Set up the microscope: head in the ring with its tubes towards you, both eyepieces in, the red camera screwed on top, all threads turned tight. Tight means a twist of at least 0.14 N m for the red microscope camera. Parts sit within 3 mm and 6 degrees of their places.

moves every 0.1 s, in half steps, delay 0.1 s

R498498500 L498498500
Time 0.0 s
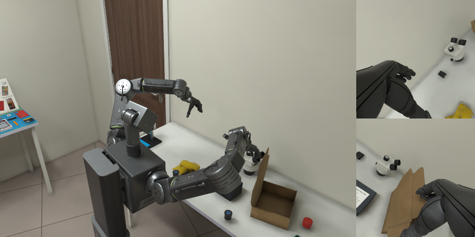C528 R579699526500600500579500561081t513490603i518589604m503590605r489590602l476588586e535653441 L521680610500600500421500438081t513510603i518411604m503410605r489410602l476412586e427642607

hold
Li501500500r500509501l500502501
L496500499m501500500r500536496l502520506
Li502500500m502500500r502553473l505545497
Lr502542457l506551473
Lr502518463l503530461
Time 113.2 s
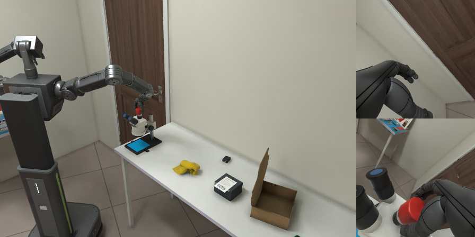C528 R432714688499600500437499578051t513507604i520571605m506571605r491533555l482533550e409629626 L245649764511594532472534410064t512499605i520422605m505422606r492467555l482467549e171646697

R498498500500504500500t500503500i500497500m500497500
R499498498500508500500t500505500i500495500m500495500
R499498498500512500500t500505500i500495500m500495500
R499498498500518498500t500505500i500495500m500495500
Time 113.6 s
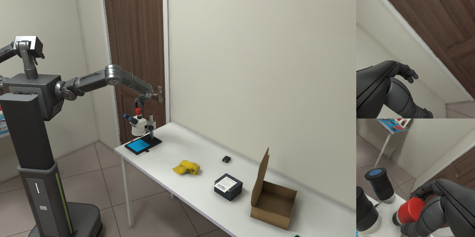C528 R432714688499600500439499579044t513511605i520567605m506568606r491533555l482533550e409629626 L245649764511594532472534410064t512499605i520422605m505422606r492467555l482467549e171646697

R499498498500534498500t500504500i500495500m500494500
R499498498500556500500t500504500i501500500m500499500
R498498500500586500500t501508499i500496499m499495498
R499498498500610500500t502518496i499492498m499491497r500500498l500500498
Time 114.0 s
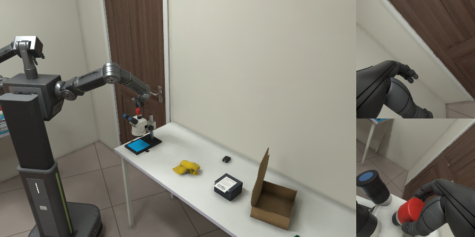C528 R432714688499600500459500591040t512513605i520565605m506565606r491533555l482533550e407626625 L244649764511594532472534410064t512499605i520422605m505422606r492467555l482467549e171646697

R499498498498626500500t503526493i498488498m499487496l501500498
R499498498498630500500m500488497r500500497
R498498500498632500500t502526493i498487497m500487496l501501498
R498498500498632500500r500500498
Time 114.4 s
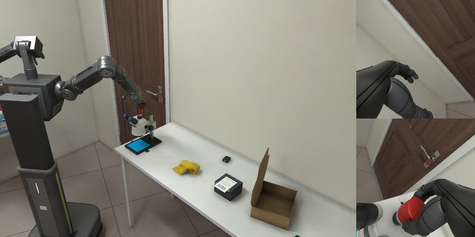C528 R432714688499600500531500595037t513515604i520564605m505564605r492533553l482533548e401616623 L244649764511594532472534410064t512499605i520422605m505422606r492467555l482467549e171646697

R499498498498632500500i499487498r500500498l500500498e487464569
R499498498498632500500
R499498498498630500500r500500498l500500498
R499498498498630500500e506502584
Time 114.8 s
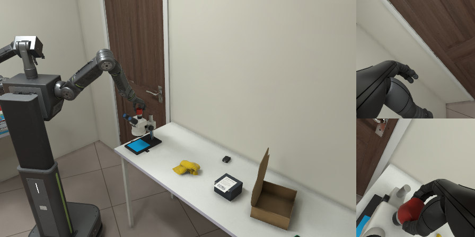C528 R432714688499600501590501544037t512514604i520563605m505564605r492533551l482533545e399610633 L244649764511594532472534410064t512499605i520422605m505422606r492467555l482467549e171646697

R500498498498630500500
R500498498498632500500r500501498l500501499e517526574
R499498498498632501500
R499498496498632501500e514532569
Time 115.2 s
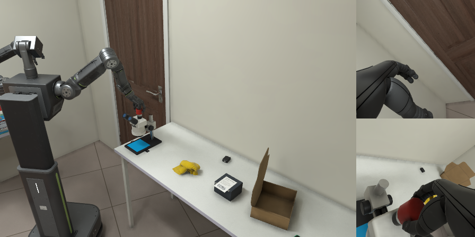C528 R432714688500600501595500468037t512514604i521563605m505563605r492534548l482534544e401612646 L244649764511594532472534410064t512499605i520422605m505422606r492467555l482467549e171646697

R499498496498632501500e501522582
R499498496498632501500e485514595
R499498498500632500500e482516592
R500498500500630500500e488524577
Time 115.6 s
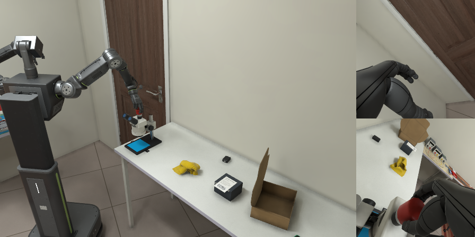C528 R431714688499600499543500410037t513514605i521563605m505563605r492534548l482535544e401616660 L244649764511594532472534410064t512499605i520422605m505422606r492467555l482467549e171646697

R502498499500624500500e496530561
R502498499500614500500
R502498499500594500500
R501498496500572498500e510524509
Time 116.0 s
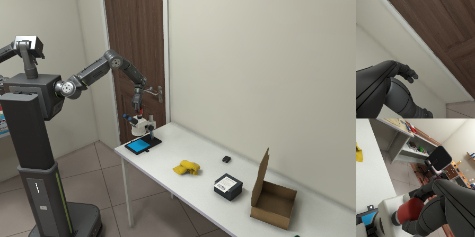C528 R431714688499600500472499404036t513514605i521563605m505563605r492534548l482535544e400620670 L245649764511594532472534410064t512499605i520422605m505422606r492467555l482467549e171646697

R500498498500544498500
R500498498
hold
hold
